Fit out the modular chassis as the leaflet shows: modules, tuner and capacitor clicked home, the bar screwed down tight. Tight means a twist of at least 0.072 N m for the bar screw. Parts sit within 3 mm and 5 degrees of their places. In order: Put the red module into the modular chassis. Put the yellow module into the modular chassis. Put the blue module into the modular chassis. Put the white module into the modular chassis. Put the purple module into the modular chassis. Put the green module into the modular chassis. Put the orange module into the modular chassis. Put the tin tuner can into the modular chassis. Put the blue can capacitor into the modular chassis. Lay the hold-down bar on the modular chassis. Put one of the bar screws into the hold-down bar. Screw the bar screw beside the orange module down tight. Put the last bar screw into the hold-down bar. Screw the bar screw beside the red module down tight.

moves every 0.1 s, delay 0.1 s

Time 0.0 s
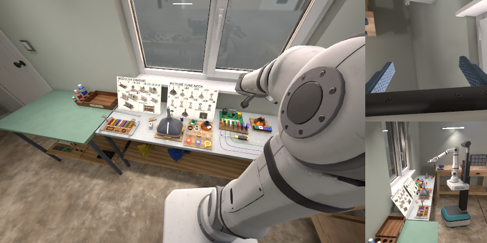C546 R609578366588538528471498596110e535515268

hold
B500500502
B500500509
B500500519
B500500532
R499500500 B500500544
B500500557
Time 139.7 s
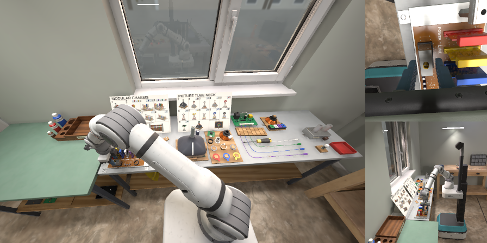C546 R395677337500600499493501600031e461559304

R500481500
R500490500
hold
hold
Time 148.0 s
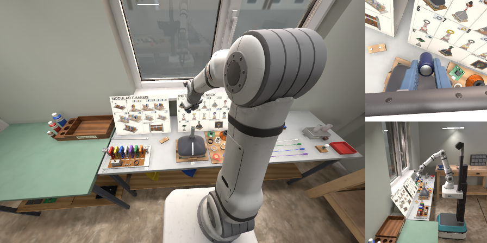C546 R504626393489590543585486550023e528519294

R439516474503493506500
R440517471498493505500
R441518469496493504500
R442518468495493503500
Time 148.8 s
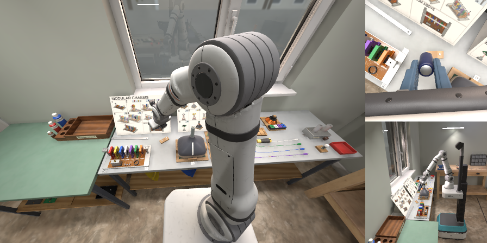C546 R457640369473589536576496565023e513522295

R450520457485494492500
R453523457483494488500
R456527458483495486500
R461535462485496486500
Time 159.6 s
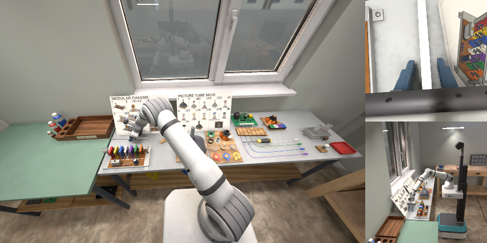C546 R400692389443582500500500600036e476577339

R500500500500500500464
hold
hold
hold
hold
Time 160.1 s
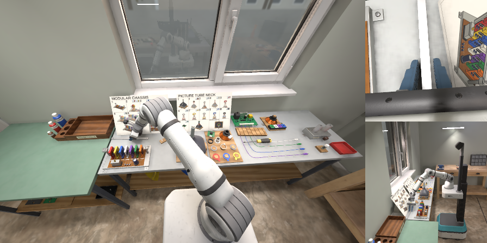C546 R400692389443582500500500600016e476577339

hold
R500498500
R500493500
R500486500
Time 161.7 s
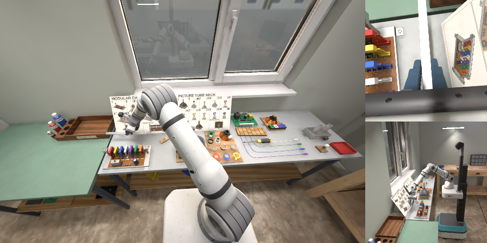C546 R403667381443582501498498600015e482556328

R513476449502497500500
R513479450502497500500
R511493455502497500500
R509510463
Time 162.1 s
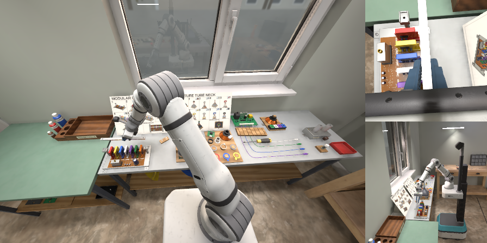C546 R407660362442582501495494600015e486543316

R505522478500498499500
R502523492500499500500
R501515499
hold
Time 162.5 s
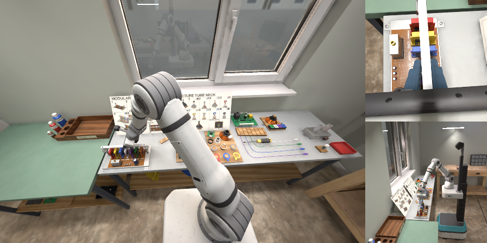C546 R409668356442582501493494600015e484545316

R500499500
hold
hold
hold
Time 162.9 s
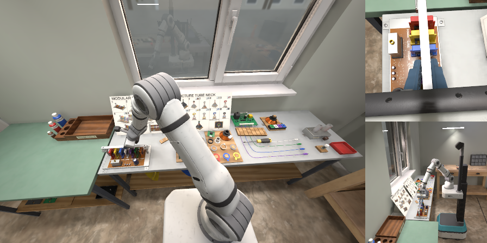C546 R409668356442582501493494600015e484545316

R498502500504500500500
R497504500508500500500
R498506499
R500506499
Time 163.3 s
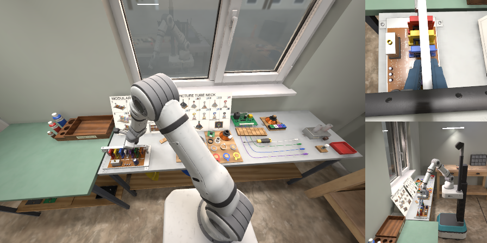C546 R408669356442582507493487599015e482545316

R502505500
R502503500
R504502500
R505502500
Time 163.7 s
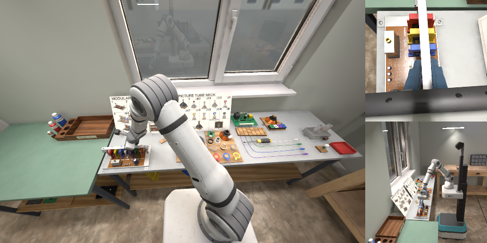C546 R409670356442581507493487599015e482546316

R506502500500500499500
hold
R502502499
R501502498500500499500
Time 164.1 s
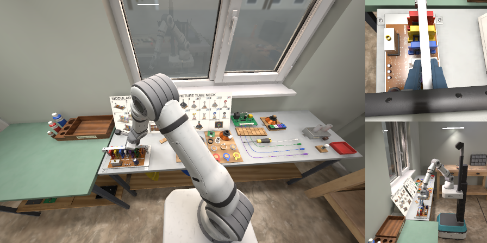C546 R410671356442581507493487599015e482546316

R501502497499500499500
R500502496498500499500
R499502498495500499500
R498502499493500499500
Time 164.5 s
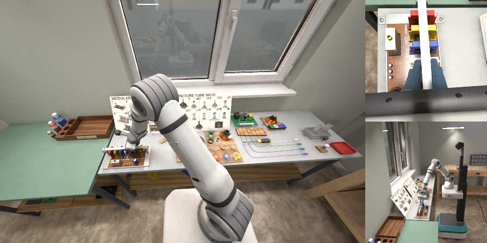C546 R409671355443582505493489599015e482546316

R498502500491500499500
R499502501492500499500
R500501501494500500500
R500501500498500500500
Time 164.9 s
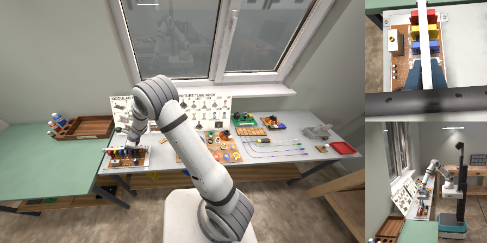C546 R409671356444583496493500600015e482548319

hold
hold
R500500500
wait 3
R500500500500500500513
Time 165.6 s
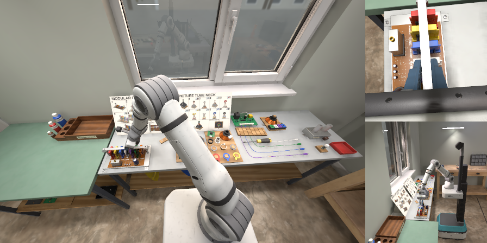C546 R409671356444583496493501600015e482548319

hold
hold
hold
R500496500
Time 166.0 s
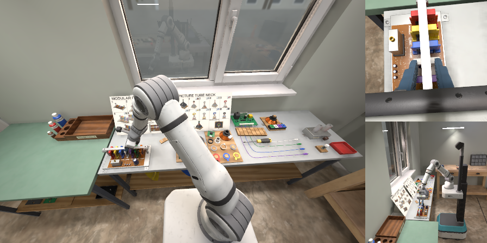C546 R409672356444583496493501600028e482548319

R500488500
R500480500
R500476500
R500479500
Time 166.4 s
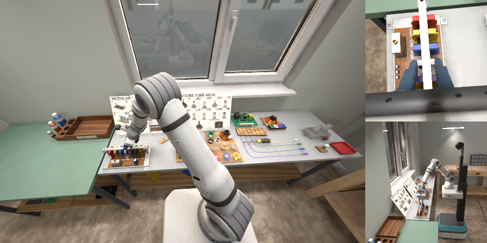C546 R409665356444583496493500600028e485544317

R500488500
hold
R499500500
hold
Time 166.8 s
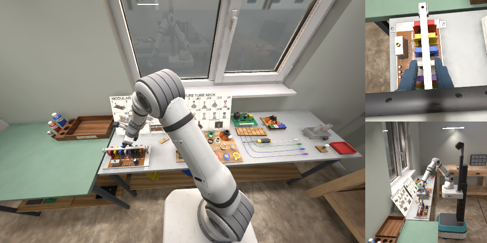C546 R409662356444583496493501600028e486542315

R502495501501499499494
R508486504503497497500
R520482510506492493500
R538490520511486488500
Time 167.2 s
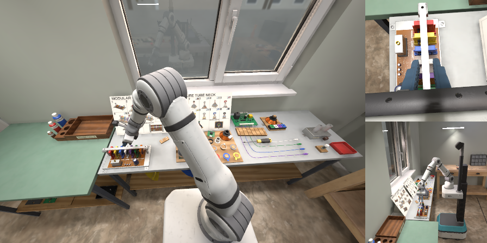C546 R413658357448585496488497599022e489540314

R553502529515480484500
R559510531516475481500
R561512531514472480500
R561512531511470479500
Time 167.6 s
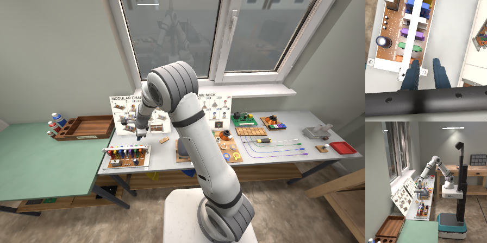C546 R435660369470595501454484587022e495538317

R561513531506471479500
R558516530503473480500
R549521525501478483500
R531525516500486489500
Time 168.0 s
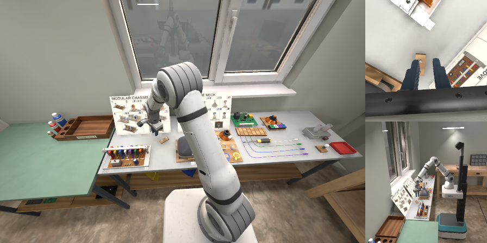C546 R458666381495600500423496563022e498542324

R514523506500493494500
R504514501
hold
hold
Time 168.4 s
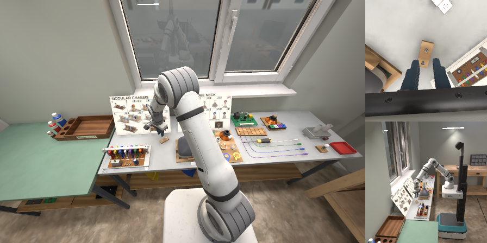C546 R462672383500600500419500558022e496546328

hold
R500510500
R500519500
R500527500
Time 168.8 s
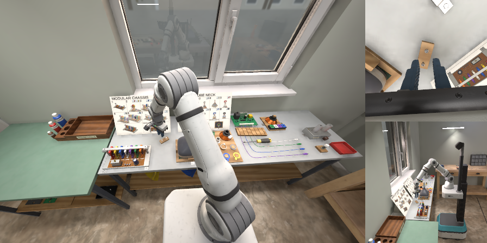C546 R462676383500600500419500558022e495548330

R500528501
R500527500
R500524500
R500517500
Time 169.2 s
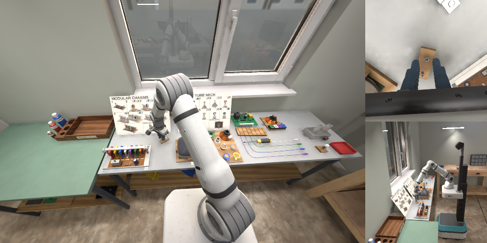C546 R462687383500600500419500558022e492554334

R500511500
R500505500
R500502500
hold
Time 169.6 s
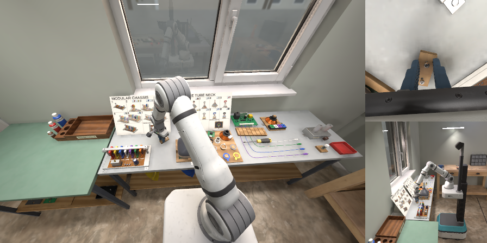C546 R462690383500600500419500558022e491556335

hold
R500500500500500500478
hold
hold
hold
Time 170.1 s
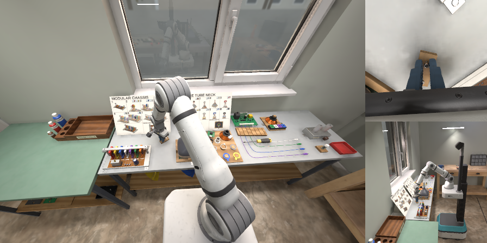C546 R462690383500600500419500558008e491556335

hold
hold
R500497500
R500494500
R500490500
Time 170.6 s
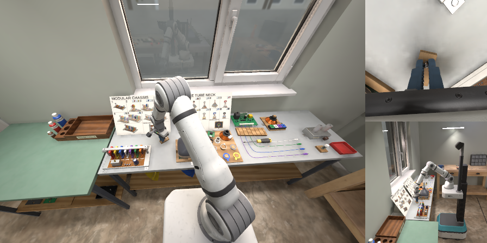C546 R462689383500600500419500558008e492555335

R500486499
R500483499
R500482500
R500487500
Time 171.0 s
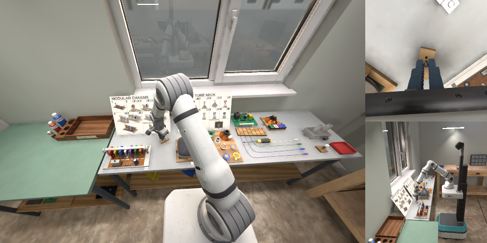C546 R462683383500600500419500558008e493552333

hold
hold
hold
hold
R500486499500497500500
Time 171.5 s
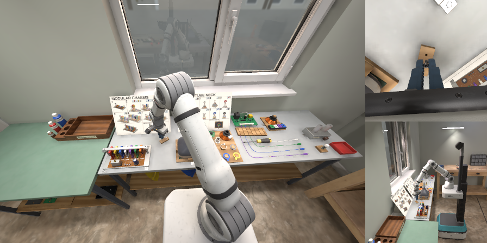C546 R462681383500600500419500558008e494551332

R499472498500492500500
R492459490500480500500
R483457479500468500500
R471465468500459500500
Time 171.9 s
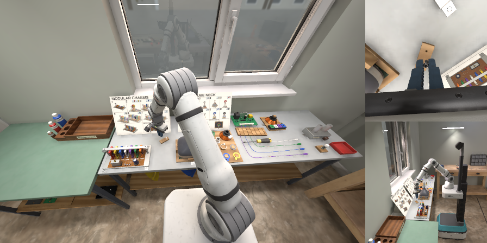C546 R459669380500600500409500542008e496543324

R464477459500455500500
R461487455499456500500
R463491458499461500500
R474503470500474500500
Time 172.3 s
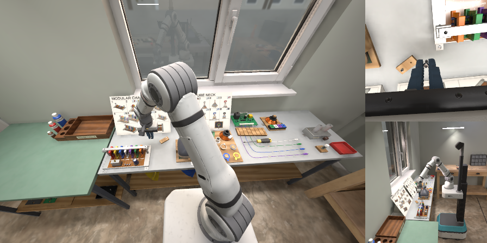C546 R445660364500600500402500482008e491538313

R486514484500486500500
R495514494
R499506499
R501500500500500501500
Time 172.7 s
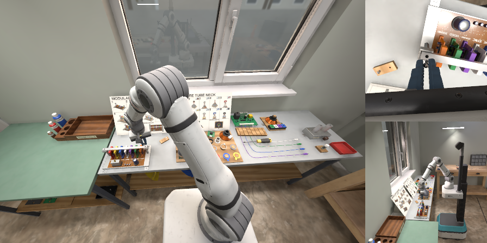C546 R440664358500600500407500464008e488539312

hold
hold
R499506500500500499500
R499510500
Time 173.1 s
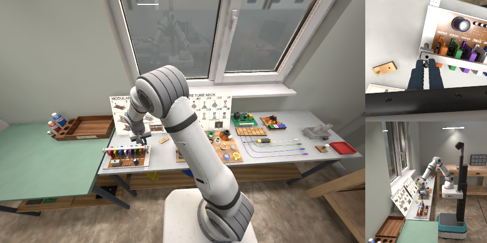C546 R440664358500600500407500464008e488540312

R499509500
hold
hold
hold
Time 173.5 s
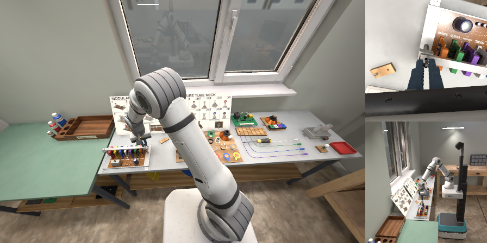C546 R440667358500600500407500463008e486541313

hold
R500501500
R500503500
R500505501
R500505500
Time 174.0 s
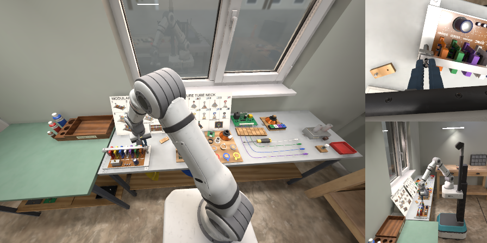C546 R440668358500600500407500463008e486541314

R500505500
R500505500
R500505500
R500504500
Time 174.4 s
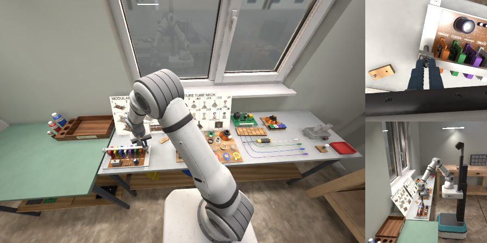C546 R440670358500600500407500463008e485542314

hold
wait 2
R500500500500500500510
R500500500500500500507
hold
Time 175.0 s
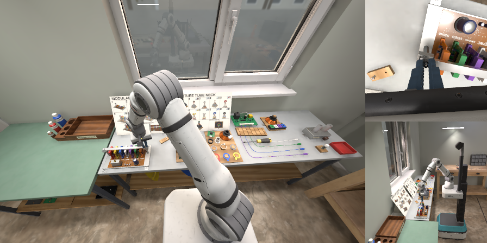C546 R440671358500600500407500463008e485543315

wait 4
R500501500
R500502500
R500503500
R500500500
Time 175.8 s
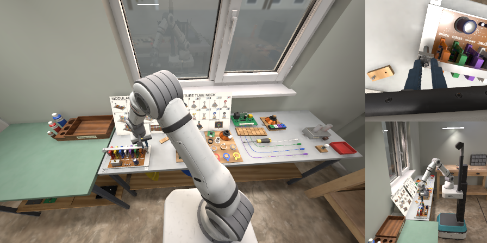C546 R439671358500600500407500463015e485543315

hold
hold
hold
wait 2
R500500500500522500485
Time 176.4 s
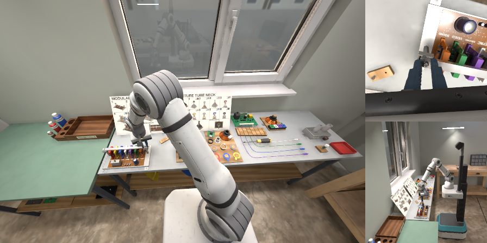C546 R440671358500600500407500463015e485543315

R500500500500544500500
R500500500500556500500
R500500500500557500500
R500500500500557500500
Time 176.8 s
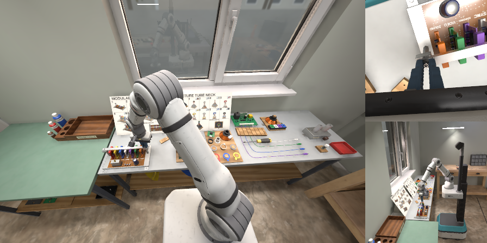C546 R440671358501600500405501531008e485543315

R500500500500556500500
R500500500500556501500
R499500500500557501500
R499500500500557500500
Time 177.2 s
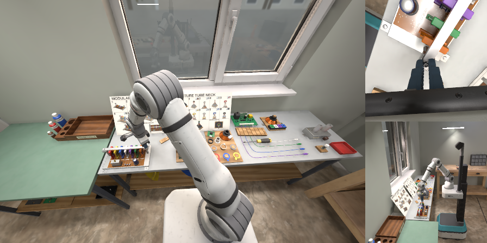C546 R440671358500600500456501590008e485543315

R499500501500557500500
R499500501500557500500
R499500501501557500500
R499500501501556500500
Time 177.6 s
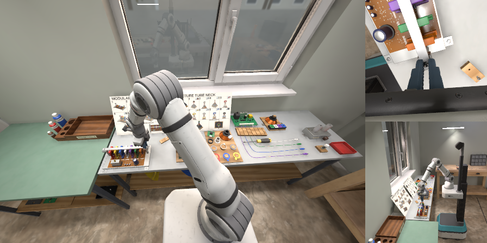C546 R440671358501600499534500594008e485543315

R499500501501556501500
R499500501500557501500
R499500502500557500500
R499500502500557500500
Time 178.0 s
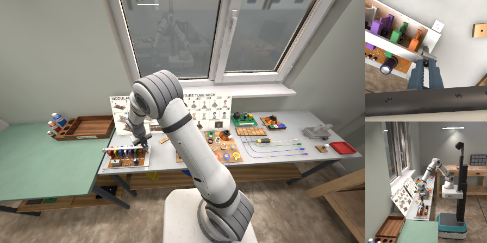C546 R440671358501600499591500541008e485543315

R500500502501557500500
R500500502501557500500
R500500502501556500500
R500500502501557500500
